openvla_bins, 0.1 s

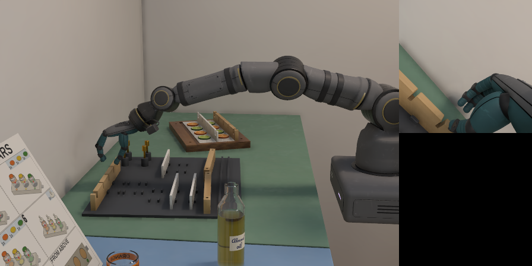R -235 67 1472, -24 94 26, -97 -24 -1, 22, tips 13 22 105, 18 57 106, 4 56 105. Base. Camera 1370, -1 -97 -25

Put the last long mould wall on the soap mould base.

127 129 128 128 128 128 69 128 128 128 128 128 128 128 128 128 130 128 128
